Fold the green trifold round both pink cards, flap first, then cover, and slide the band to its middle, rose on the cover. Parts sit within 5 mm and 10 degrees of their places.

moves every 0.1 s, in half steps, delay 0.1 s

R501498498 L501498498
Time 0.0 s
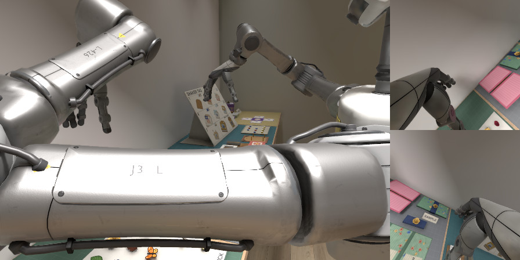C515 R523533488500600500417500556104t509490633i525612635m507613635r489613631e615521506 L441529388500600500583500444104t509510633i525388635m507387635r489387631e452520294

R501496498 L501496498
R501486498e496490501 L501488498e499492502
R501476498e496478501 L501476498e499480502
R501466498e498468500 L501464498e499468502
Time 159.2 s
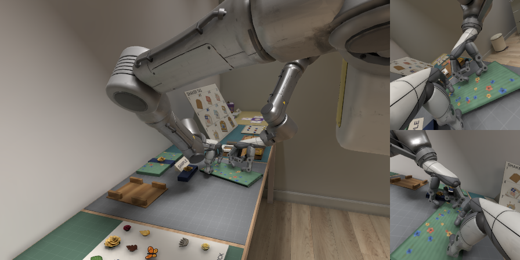C515 R538599473466593484423483561012t516530622i518571624m507547580r489544571e611490507 L516596473512598516445520419027t515479622i517419624m507453580r489456571e475503376

L508478541481516517500e610436593
L507482529485512514500e587472558
L503488514492508508500
hold
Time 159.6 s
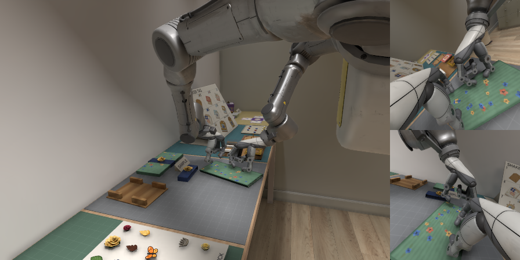C515 R538599473466593484423483561012t516530622i518571624m507547580r489544571e611490507 L518592482501600501435502424027t515479622i517419624m507453580r489456571e496487396

hold
hold
hold
hold
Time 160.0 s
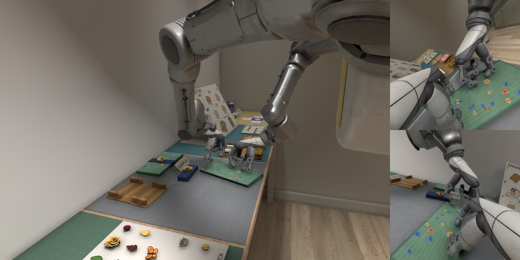C515 R538599473466593484423483561012t516530622i518571624m507547580r489544571e611490507 L517592483500600500434500425027t515479622i517419624m507453580r489456571e498487397

hold
R502498500
hold
hold
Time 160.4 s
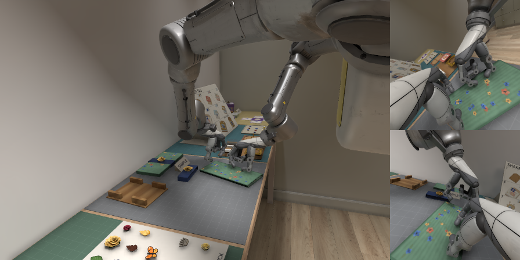C515 R538599473466593484423483561012t516530622i518571624m507547580r489544571e611489507 L518592483500600500434500425027t515479622i517419624m507453580r489456571e498487397

hold
Lt500502501i500497500m500500501
Lt497513508i500482502m499497511r500500506
Lt494530510i503467500m498472535r498491528
Lt493544500i505452491m499429538r497452548
Lt494545484i507463488m501418519r495413533
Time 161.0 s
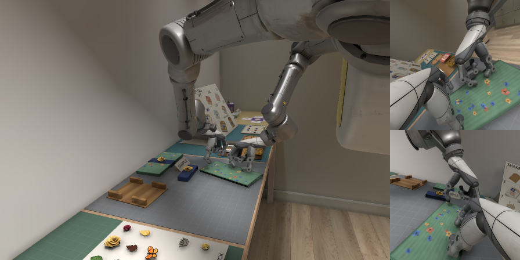C515 R538599473466593484423483561012t516530622i518571624m507547580r489544571e611489507 L518592483500600500434500425055t512494631i517400626m506447598r491456583e498487397

Li506475488m502441497r498416506
Lm501474492r503451487
Lt499513489m500488493r504482490
Lm500493496
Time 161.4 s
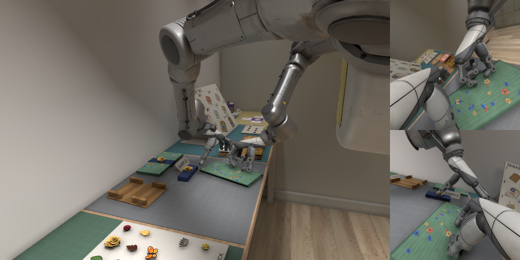C515 R538599473466593484423483561012t516530622i518571624m507547580r489544571e611489507 L518592483500600500434500425104t506533621i525359612m506364616r485363613e498487397

Lt500500499m500498500r502499500
L501502496t501495503i500504504m500505505r501504504
L501510494t500493507i500507507m500509508r500508507
L501516494t501490508i500510509m500510509r500510509e499530496
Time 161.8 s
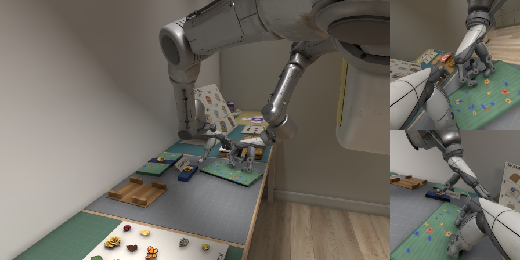C515 R538599473466593484423483561012t516530622i518571624m507547580r489544571e611489507 L518592483500600500434500425104t506536617i525359613m506360615r489359611e498487397

L501520494502500500500t501488507i500510509m500510509r500510509e494538491
L501518494t501489505i500511509m500511508r500510508e494536491
L501516494i500510508m500505504r500505504
L501512496i500505503m500505503r500505504
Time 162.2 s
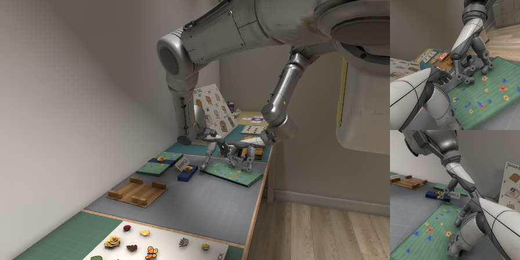C515 R538599473466593484423483561012t516530622i518571624m507547580r489544571e611489507 L518597482500600501434501425104t507522626i525371624m506373627r489372622e496493396

L501510498t499501501i500501500m500501500
L501510498t498502499i500505501m500504501e503528495
L501508496t499507497i500501501m500501501r500501500
L499506494t500501498
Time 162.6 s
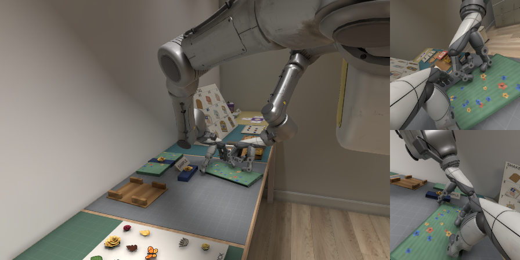C515 R538599473466593484423483561012t516530622i518571624m507547580r489544571e611489507 L518600482500600501434501425104t507521628i525378628m506377629r489377626e496497395

L499500496
Lt500497500
Lt499493503i500505502m500503501
Lt500499500i500499500m500500501
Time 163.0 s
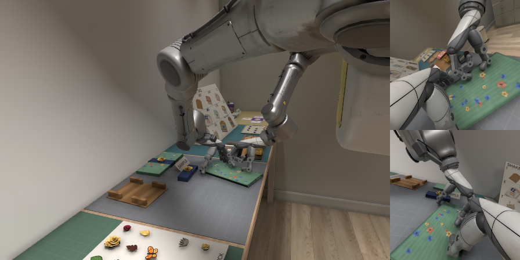C515 R538599473466593484423483561012t516530622i518571624m507547580r489544571e611489507 L518601482500600501434501425104t508521627i525378629m506378630r489377626e496498395

L501498498501498498500t500498502i500502502m500502502r500503502
Lt500497501i500501500m500501500r500505503
L501498496502500500500t500486503i500508502m500505500
Lt500502499i500503502m500503502r500502501e497520497
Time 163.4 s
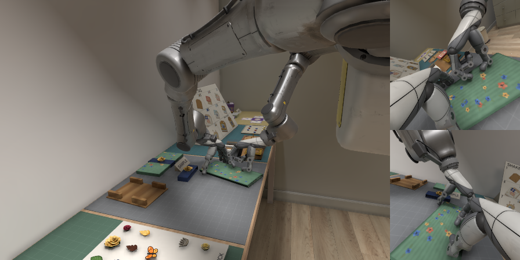C515 R538599473466593484423483561012t516530622i518571624m507547580r489544571e611489507 L518601482501600501434502425104t508516629i525381630m506380631r489381628e496499394

L501498498t500503500m500503503r500503502
Lt499506498i500495498m500503503
L501496498501500498500t500496501i500502501m500501500r500504502
L501494498t500481504i499512503m500505500r500505502
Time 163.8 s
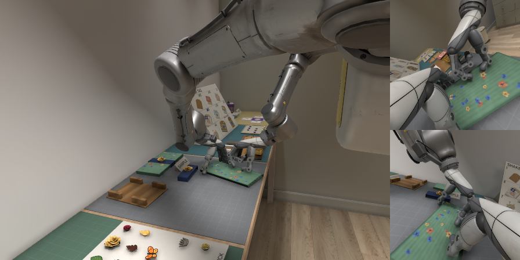C515 R538599473466593484423483561012t516530622i518571624m507547580r489544571e611489507 L518601482501600502434502425104t508517629i525381631m506384634r489384630e495500394

Lt500473505i499517505m500507501e499514496
L503496497502500500500t500466503i499519504m500511501
Lt499470502i499517504m500510501r500506501
L501496498t499470502i499518504m500511501e501516496
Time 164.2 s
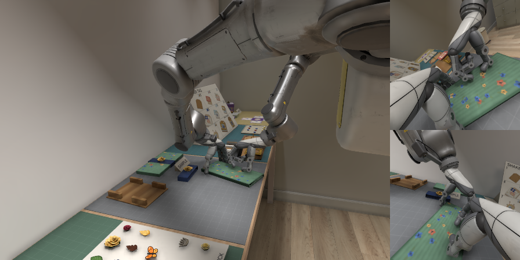C515 R538599473466593484423483561012t516530622i518571624m507547580r489544571e611490507 L518600483502600503434504425103t509506632i525388634m506387634r489387631e494501393

Lt499471502i499519504r500506501
Lt499467502i499521505m500513502r500506501
Lt499467502m500513502
Lt499465503i499522504m500514502
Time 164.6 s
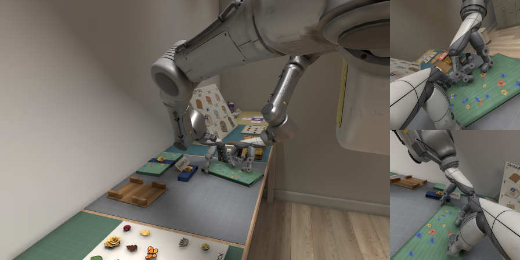C515 R538599473466593484423483561012t516530622i518571624m507547580r489544571e611489507 L518599483502600503434504425102t509507633i525389635m507388635r489391632e493502392

Lt499465503e506516499
Lt498466502i499521504r500503500
Lt498466502i499520504
Lt498468502i499519504m499513501
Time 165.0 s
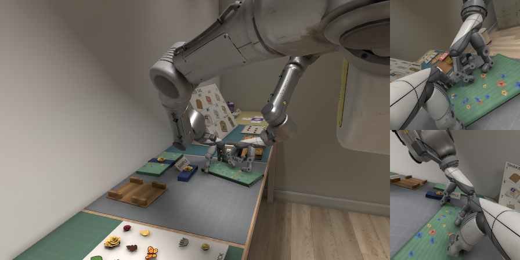C515 R538599473466593484423483561012t516530622i518571624m507547580r489544571e611489507 L518599483503600504434505425101t509506634i525390635m507389635r489395632e492503391

Lt498468502r500503500
L501506496t498471502i499517503m499512500
Lt497477503i499513503m500510501r500502500
Lt497484502i500508502m500507501
Lt497485502i500507502r500499500
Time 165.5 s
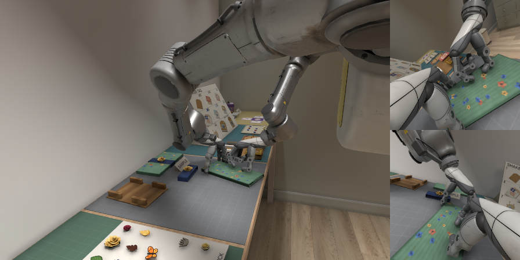C515 R538599473466593484423483561012t516530622i518571624m507547580r489544571e611489507 L518599483503600504434505425100t509507634i525391636m507390635r489396632e492503391

Lt497489501i500504501m500504500
Lt497495500i500501500m500502500r500498500
Lt497496500i500501500e508516500
Lt497496501
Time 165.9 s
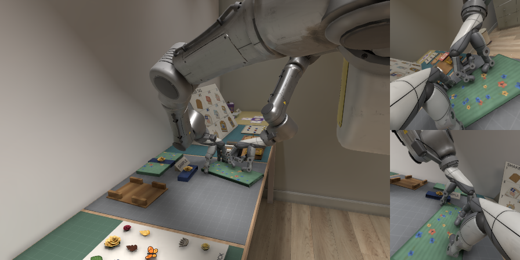C515 R538599473466593484423483561012t516530622i518571624m507547580r489544571e611489507 L518599483503600504434505425102t509508633i525390636m507390635r489397632e492504391

L503504495t497495501
Lt497494501i500500501
L503504497t498494501e511516502
Lt498494501e510520500
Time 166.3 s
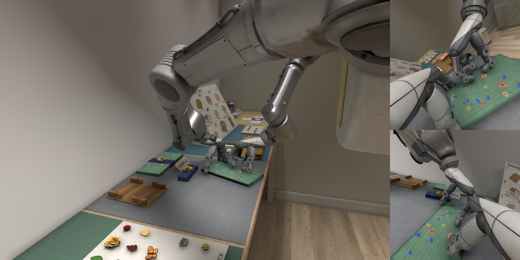C515 R538599473466593484423483561012t516530622i518571624m507547580r489544571e611489507 L518599483503600504434505425104t509510633i525390636m507390635r489395632e492505390

L503502497t498495502
Lt498491502i500505501m499506501
Lt498491502
Lt498491502
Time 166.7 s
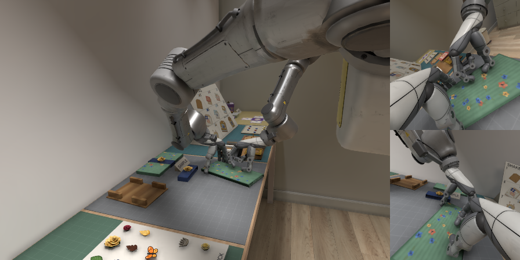C515 R538599473466593484423483561012t516530622i518571624m507547580r489544571e611489507 L518599483502600504434504425104t509510633i525390635m506390635r489395632e492506390

Lt498491502
Lt498491502
Lt499491502
Lt499491502
L501500498t499491502e508516498
Lt499491502i499503501
L499498496t499491502i499504501m500505501
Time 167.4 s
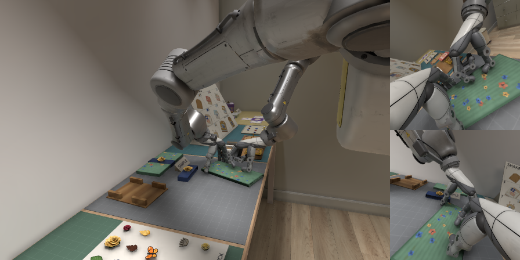C515 R538599473466593484423483561012t516530622i518571624m507547580r489544571e611489507 L519599483502600504434504425103t509510633i525391635m506391635r489395632e492507390

Lt499494501i500503500m500503500
Lt500499500i500501500m500501500e506512499
L501498496t500501500i501500500m500499500
Lt500501500i500499500r500499500
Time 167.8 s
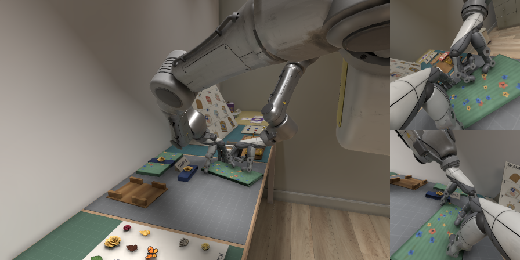C515 R538599473466593484423483561012t516530622i518571624m507547580r489544571e611489507 L518599483502600503434504425104t509511633i525390635m506390635r489395632e492508389

Lt500501500i500499500m500499500r500498500
Lt500501500i500499500m500499500r500498500
Lt500503498i500497499m500496499r500496500
Lt500503499m500496499r500495500
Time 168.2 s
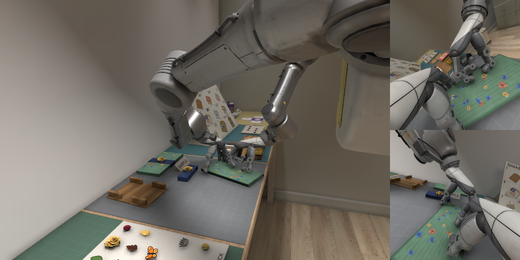C515 R538599473466593484423483561012t516530622i518571624m507547580r489544571e611489507 L518599483502600503434504425104t509512632i525388635m506388635r489393632e492508389

Lm500498499
Li500499500r500497500
Lt500501499i500496499m500498499r500493497
Lt500501499m500497499r500491496
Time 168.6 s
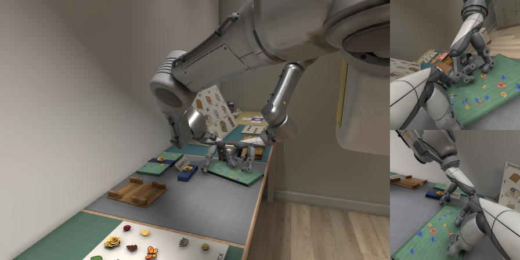C515 R538599473466593484423483561012t516530622i518571624m507547580r489544571e611489507 L518599483502600503434504425104t508515631i525385634m506385634r489388632e492508389

L501496496i500498499r500494497e503512497
Lt500500499r500499499
Lt500500499i500499499m500499499r500500499
L500498498t500503498i499497498m500497498r500498498
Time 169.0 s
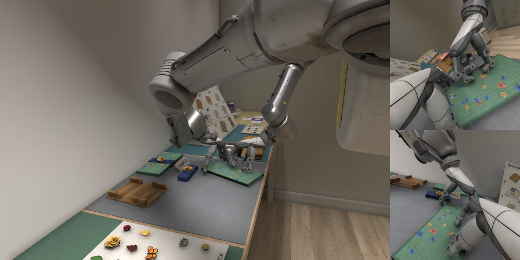C515 R538599473466593484423483561012t516530622i518571624m507547580r489544571e611489507 L518599483502600503434504425104t508515630i525383633m506382633r489381629e491508389

hold
hold
Li500499499
L501498496e506514499
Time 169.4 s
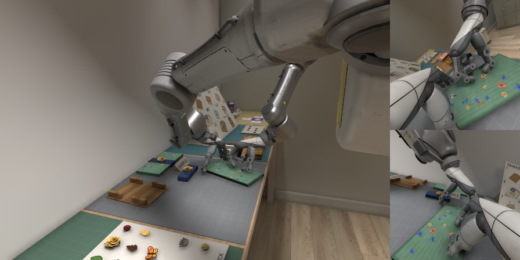C515 R538599473466593484423483561012t516530622i518571624m507547580r489544571e611489507 L518599483502600503434504425104t508518628i524380631m506379631r489379627e492509389

Le506516499
L501502498499500502500
L503502497
L503500497499502502500
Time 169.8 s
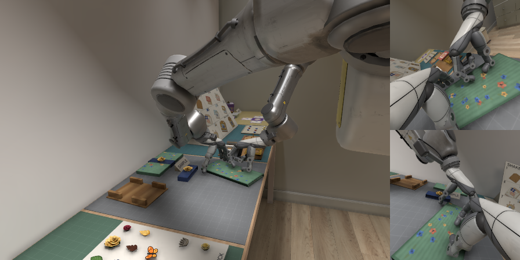C515 R538599473466593484423483561012t516530622i518571624m507547580r489544571e611489507 L518600483501600502434503425104t508518628i525379630m506379631r489379627e492510389

L503500497497502503500e517514504
L503502497
L503502497499500502500
L501500496499500502500
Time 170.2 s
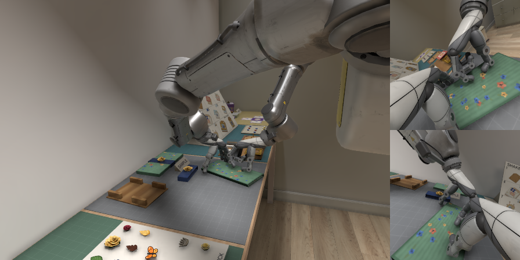C515 R538599473466593484423483561012t516530622i518571624m507547580r489544571e611489507 L519600484500600501433500425104t508518628i525379630m506379631r489379627e494511390

hold
L501498496
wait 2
L501498498500502500500
L501498498500504498500t500499501i500502501m500501501r500501501
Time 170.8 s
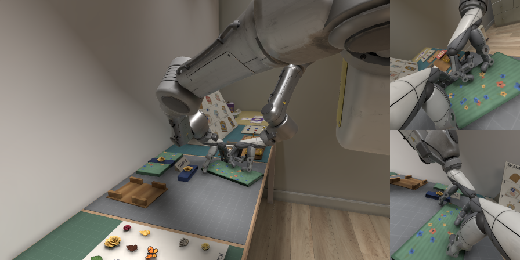C515 R538599473466593484423483561012t516530622i518571624m507547580r489544571e611489507 L519601483499600500433499425104t508518628i525379630m506379631r489379627e495511390

L501498498500504498500t500496501m500502500
L503498497502504500500t500498501i500501501m500502501
Lm500501500r500502501
L501496498t500496501i500502500m500501500r500504502
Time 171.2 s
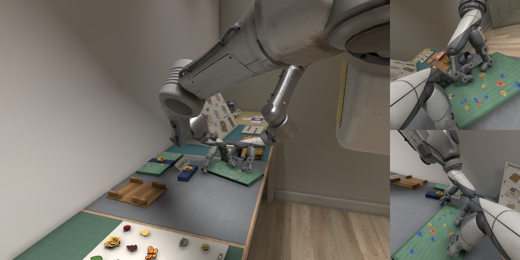C515 R538599473466593484423483561012t516530622i518571624m507547580r489544571e611489507 L519601484500600500431500427104t508516629i524381631m506381632r489380627e496512390

L501494498t500500501i500502501m500501501r500501501
L503494497t500498502i500504503m500504503r500503502
Lt500497502r500503502
L501496498t500496501i500502500m500501500
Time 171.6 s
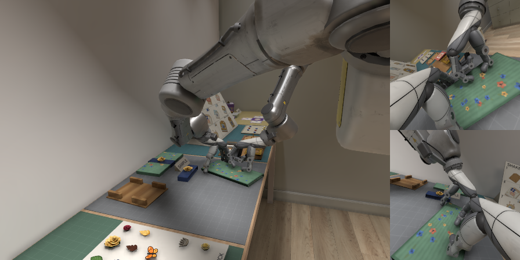C515 R538599473466593484423483561012t516530622i518571624m507547580r489544571e611489507 L519600484500600500431500428104t508515631i524382632m506383633r489383629e496512390

L501496498t500491503i500505502m500503501r500503501
Lt500486504i500507502m500505501r500506501
L501496498t500483504i500507502m500505501
Lt500485503
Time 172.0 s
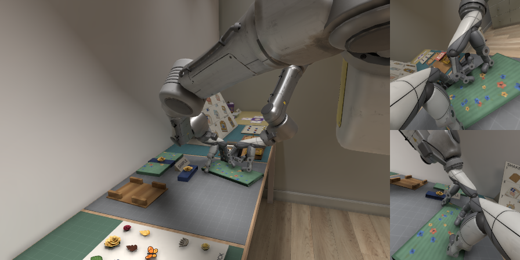C515 R538599473466593484423483561012t516530622i518571624m507547580r489544571e611489507 L520600484500600500431500428104t509511633i525387635m506387635r489388631e496512391

Lt499485503i500507502m500504501
Lt499486503
Lt499486503
Lt499488502i500506501
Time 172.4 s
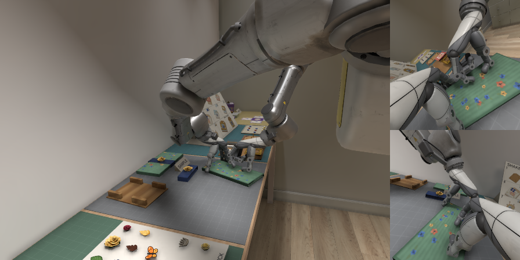C515 R538599473466593484423483561012t516530622i518571624m507547580r489544571e611489507 L520600484500600500431500428104t509509633i525388635m506388635r489388631e496512391

L501500496t499487503i500506502
Lt499486503
Lt499490502i499505501m500502500
Lt499486503i499507502m500503501
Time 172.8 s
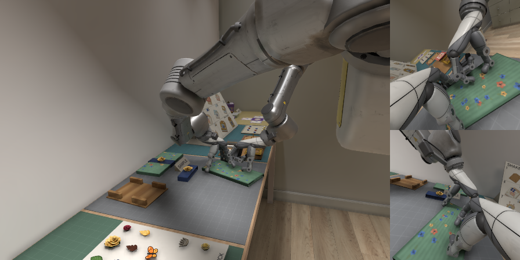C515 R538599473466593484423483561012t516530622i518571624m507547580r489544571e611489507 L520600484500600500431500428104t509509633i525388635m506388635r489389631e496512391

L501500496501500498500t499486503
Lt499485503i500506501m500503500
L501502496501500498500t499485503i500505501
Lt499485503
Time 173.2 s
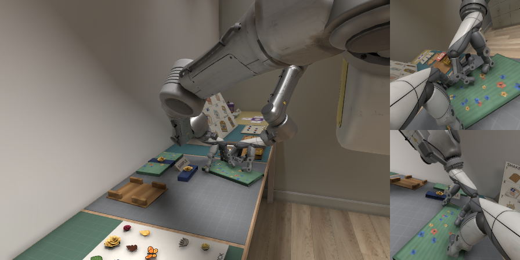C515 R538599473466593484423483561012t516530622i518571624m507547580r489544571e611489507 L520600484501600501431501428104t509510633i524389635m506389635r489389631e496512391

Lt499484503
L501502496502500500500t499484503i500504501
Lt498484503
L503502497t498487503i500503501m500501500
L504502499t498489502i500502500
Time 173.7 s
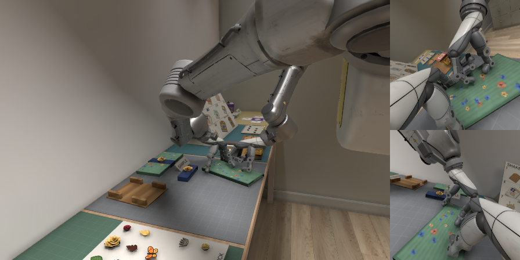C515 R538599473466593484423483561012t516530622i518571624m507547580r489544571e611489507 L520600485501600501431502427104t509510633i525389635m507389635r489389631e496513390

L504502499t498490502i500501500m500500501
L504502499t498484503i500502500m500501500
L504500499t499483503i500503501m500503500
Lt498486503i500502501m500502500
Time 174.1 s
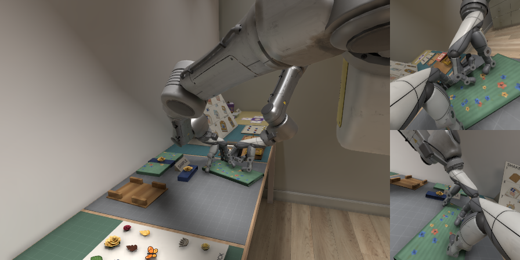C515 R538599473466593484423483561012t516530622i518571624m507547580r489544571e611489507 L520600485501600501431502427104t509511633i525390635m507389636r489390631e497513391

L503502497t498489502i500501500
Lt498492502m500501500
L503500495t498493501i500501500
Lt498495501i499500500m500501500r500501500
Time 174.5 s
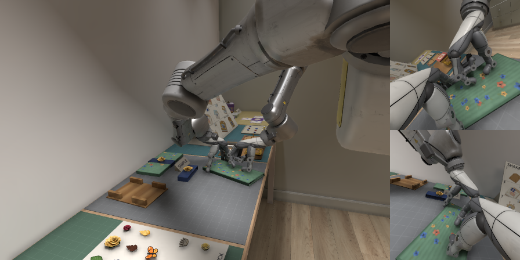C515 R538599473466593484423483561012t516530622i518571624m507547580r489544571e611489507 L521600486501600501431502427104t509510633i525388635m507388635r489389631e497513391

Lt498493501
Lt498494501
Lt498492502i500502501r500502501
L501498496500502500500t498494502
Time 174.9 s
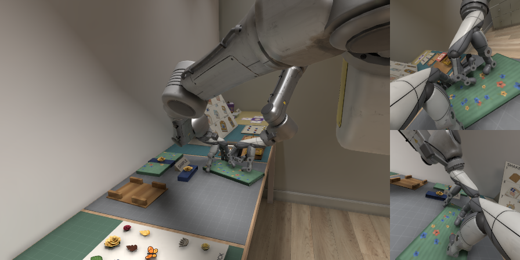C515 R538599473466593484423483561012t516530622i518571624m507547580r489544571e611489507 L521600485501600501431502427104t509510633i524387635m506388635r489389631e497513391

Lt499498500i500501500m500501500r500501500
Lt500501500i500499500m500499500r500499500
Li500498499
Lt500500501i500496498m500498499r500498500
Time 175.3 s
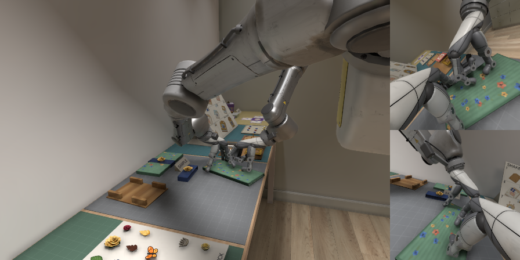C515 R538599473466593484423483561012t516530622i518571624m507547580r489544571e611489507 L521600486501600501431501428104t509512632i524389635m506388635r489389631e498513391

L501498496498500500500t500501500i500496498m500498499r500498500
L501498496497500503500t500502499i500494496m500496498r500496499
Lt500503499i500491495r500496498
L501498496499500502500i500494495r500496498
